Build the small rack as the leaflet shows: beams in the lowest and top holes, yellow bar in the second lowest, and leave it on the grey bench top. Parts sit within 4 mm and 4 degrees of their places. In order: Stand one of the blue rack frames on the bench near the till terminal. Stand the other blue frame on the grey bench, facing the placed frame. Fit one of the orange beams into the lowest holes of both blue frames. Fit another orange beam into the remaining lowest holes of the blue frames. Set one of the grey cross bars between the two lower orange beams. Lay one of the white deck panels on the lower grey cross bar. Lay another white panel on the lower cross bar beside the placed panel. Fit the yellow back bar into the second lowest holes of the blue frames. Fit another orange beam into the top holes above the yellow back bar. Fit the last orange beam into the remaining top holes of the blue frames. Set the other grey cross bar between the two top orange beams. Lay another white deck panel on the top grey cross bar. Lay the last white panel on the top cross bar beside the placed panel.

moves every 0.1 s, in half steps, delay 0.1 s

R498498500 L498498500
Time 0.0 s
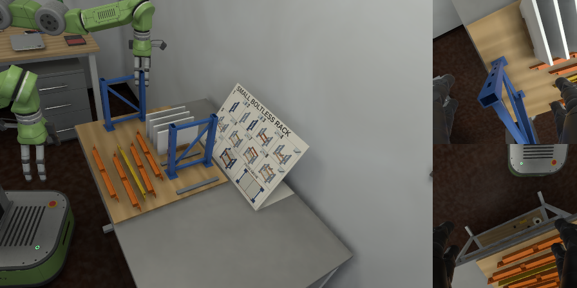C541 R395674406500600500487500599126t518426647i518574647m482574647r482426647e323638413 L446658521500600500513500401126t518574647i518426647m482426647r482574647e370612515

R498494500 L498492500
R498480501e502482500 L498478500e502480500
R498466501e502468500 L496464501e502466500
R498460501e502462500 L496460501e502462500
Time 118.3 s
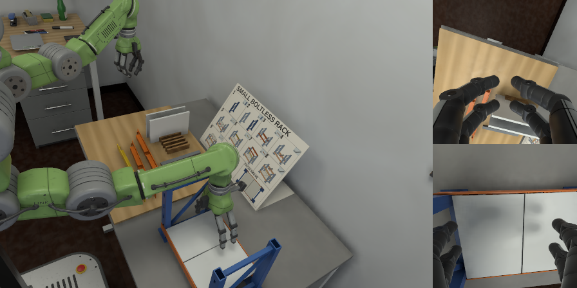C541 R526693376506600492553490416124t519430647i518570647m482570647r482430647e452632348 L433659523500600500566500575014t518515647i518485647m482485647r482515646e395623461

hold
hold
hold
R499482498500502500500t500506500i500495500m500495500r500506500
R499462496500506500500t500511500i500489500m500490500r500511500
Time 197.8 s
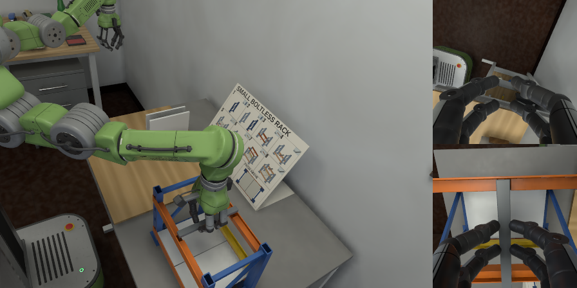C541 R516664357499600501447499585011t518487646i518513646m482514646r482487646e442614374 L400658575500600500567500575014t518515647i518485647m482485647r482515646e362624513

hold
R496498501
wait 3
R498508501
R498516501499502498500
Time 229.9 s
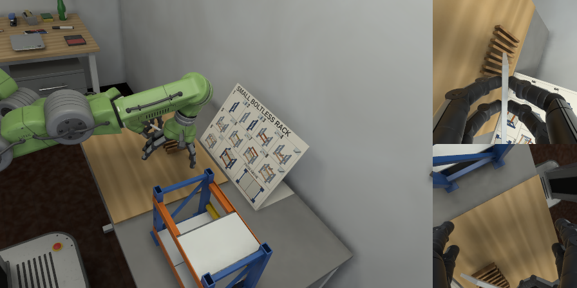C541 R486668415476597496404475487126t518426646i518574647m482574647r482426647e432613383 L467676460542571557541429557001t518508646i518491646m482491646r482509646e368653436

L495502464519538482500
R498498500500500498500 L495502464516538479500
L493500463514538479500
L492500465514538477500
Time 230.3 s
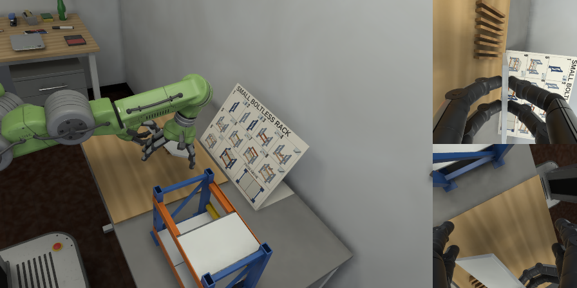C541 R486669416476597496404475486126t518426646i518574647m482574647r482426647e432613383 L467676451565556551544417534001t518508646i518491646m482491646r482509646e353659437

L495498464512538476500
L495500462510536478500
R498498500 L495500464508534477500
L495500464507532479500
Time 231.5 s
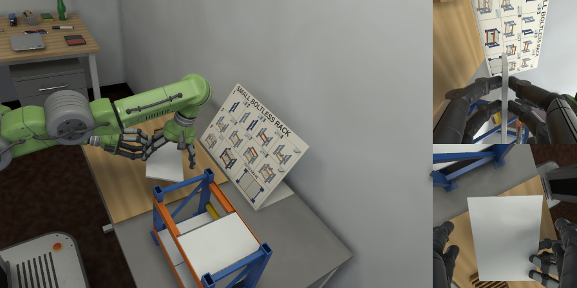C541 R486669416476597496404476486126t518426646i518574647m482574647r482426647e432613383 L467676433596524514524403503001t518508646i518491646m482491646r482509646e332664442

hold
R494510500500500502500
R489524501
R487530501501500502500
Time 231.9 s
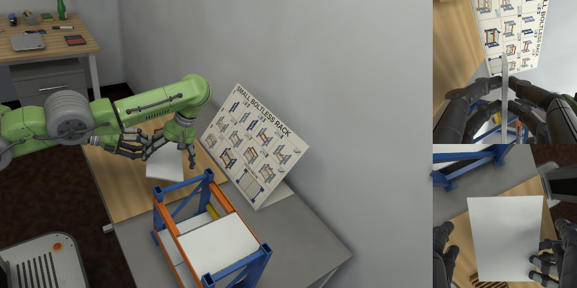C541 R486670416475597496404475486126t518426646i518574647m482574647r482426647e432614383 L467676433596524514524403503001t518508646i518491646m482491646r482509646e331664442

R487530501501500502500
R490524499
R492518500
R494510500
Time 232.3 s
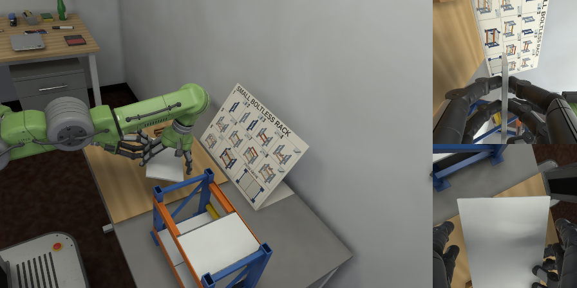C541 R484676416474596497405474486126t518426646i518574647m482574647r482426647e432618382 L467676433596524514524403503001t518508646i518491646m482491646r482509646e332664442

hold
hold
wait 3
R499498498
hold
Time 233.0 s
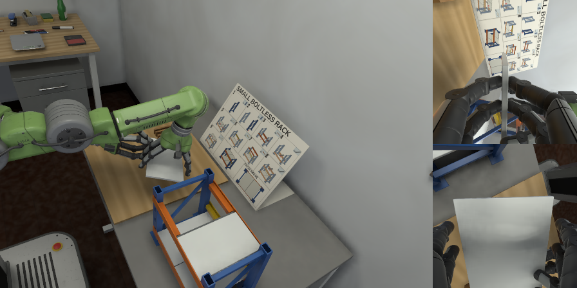C541 R483678416474596497405474486126t518426646i518574647m482574647r482426647e431619382 L467676433596524514524403503001t518508646i518491646m482491646r482509646e332664442

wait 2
Rt500506500i500494500m500494500r500506500
Rt500512500i500489500m500489500r500511500
Rt500512500i500489500m500489500r500511500
Rt500502501i500497501m500498501r500503501
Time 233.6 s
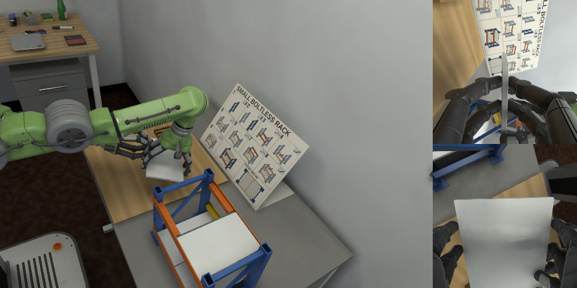C541 R484678416474596497405474486117t518434647i518566647m482566647r482434647e431619382 L467676433596524514524403503001t518508646i518491646m482491646r482509646e332664442

Rt500508503i500486504m500486504r500515504
Rt500518504i500471505m500471505r500529505
Rt500522503i500466503m500465503r500534503
Rm500467503
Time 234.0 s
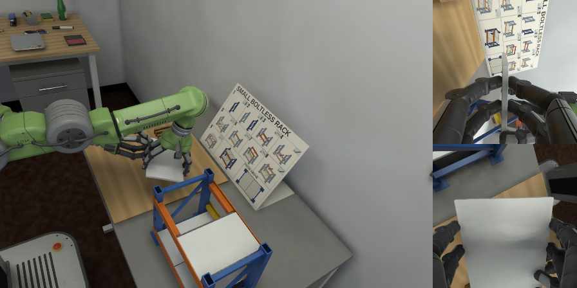C541 R484678416474596497405474486113t518435648i518564648m482564648r482436648e431619382 L467676433596524514524403503001t518508646i518491646m482491646r482509646e331664442

Rr500534502
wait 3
L496498499t500488494i500518491m500518491r500482491
Lt500499500i500501500m500501500r500499500
L494498499t500501500i500499500m500499500r500501500
L492498500t500501500i500499500m500499500r500501500
L480494497t500502499i500499499m500499499r500502499
L466490496t500502499i500498499m500498499r500502499
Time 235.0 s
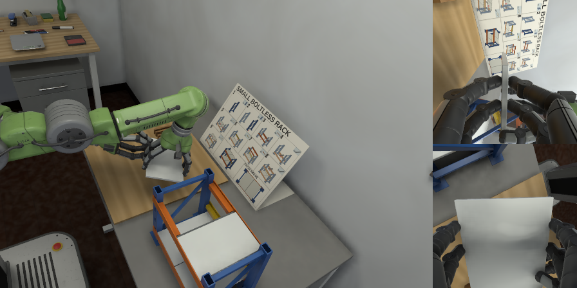C541 R484678416474596497405474485113t518435648i518564648m482564648r482436648e431619382 L466675433596524514524403503006t518511647i518488647m482488647r482511647e331664442

R498498500 L457488499499500504500t500509500i500491500m500491500r500509500
L456488510498500510500t500514500i500486500m500486500r500514500
L458488535498500516500t500517501i500483501m500483501r500518501
R498494500 L460486560496500524500t500518500i500482500m500482500r500519500
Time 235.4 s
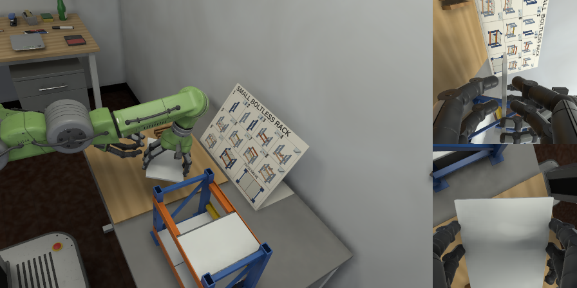C541 R484678416474596497405474486113t518435648i518564648m482564648r482436648e431619382 L459673433595527514527404504022t518519646i518481646m482481646r482518646e324663444

R499480498500506498500 L458482584494498532500t500513500i500486500m500486500r500515500
R500458492501512496500 L456478600495500536500t500508500r500509500
R500430484500526492500 L455478606497500538500
R502410474499538489500 L455480606497500538500
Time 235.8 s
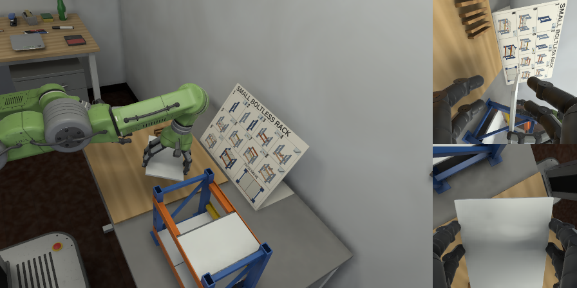C541 R484674415475597498404475490113t518435648i518564648m482564648r482436648e431618381 L450671450587547512547412507057t518537646i518464647m482464647r482536646e320660442

R505410464497546487500 L454482608495500538500
R512424453495548486500 L456482610494500540500
R520442439495552486500 L456484610496498540500
R527456424493554486500 L453484612496498540500
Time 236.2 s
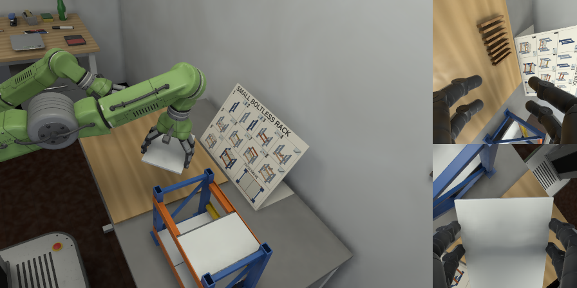C541 R486656408485599503403485521113t518435648i518564648m482564648r482436648e426612376 L440667472571570509569428509059t518538647i518462647m482462647r482538646e331658441

R534470407491556487500 L449486611496498540500
R540482399489556487500 L448486609496498540500
R543494395488554489500 L446486606496498540500
R540502399488548491500 L444486608497498538500
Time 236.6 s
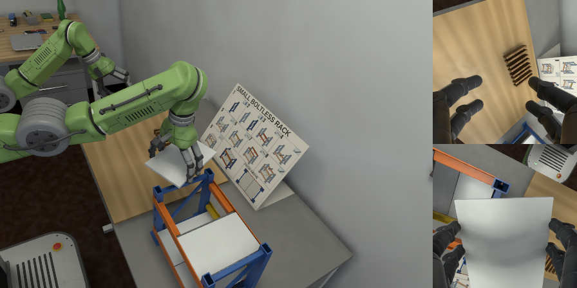C541 R494650389496600501419496559113t518435648i518564648m482564648r482436648e426612369 L429665495549587506586450511059t518538647i518462647m482462647r482538646e345651452

R534512414490540491500e516512477 L440488607497498536500e529466540
R528522431491532494500 L437488604497498534500
R519532449493524496500 L437488604496498534500
R511536466495516497500 L435486601497498530500
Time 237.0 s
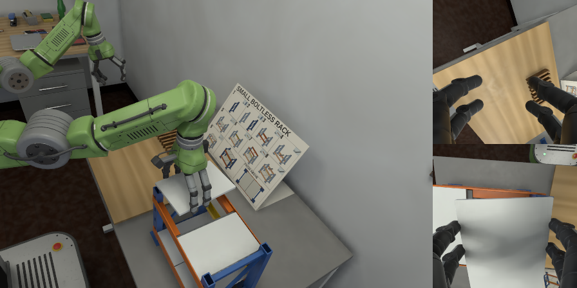C541 R502652370501600494441505581113t518435648i518564648m482564648r482436648e429615364 L416663517526596503596473513059t518538647i518462647m482462647r482538646e354640466

R505532481497508497500 L437486593499500527500
R500524492 L444486585500500523500
R499512496 L451488570499500518500
R499504498 L461490556501500513500
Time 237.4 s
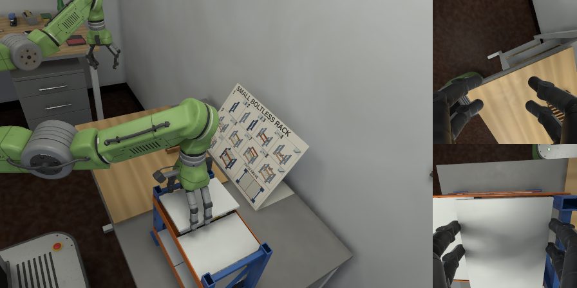C541 R504660365501600491448508585113t518435648i518564648m482564648r482436648e430620363 L403660537508600500599492513059t518538647i518462647m482462647r482538646e357626478

L471492540502500509500
L481492526
L489496512501498502500
Re496478501 Le499466498
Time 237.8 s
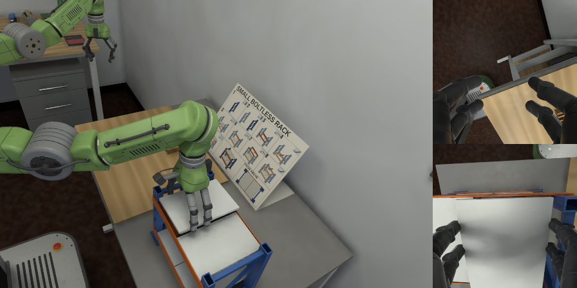C541 R504660365502600491447508585113t518435648i518564648m482564648r482436648e430621363 L397659546501600499599499513059t518538647i518462647m482462647r482538646e358621484

Le499468496
Le499468496
L498498500
hold
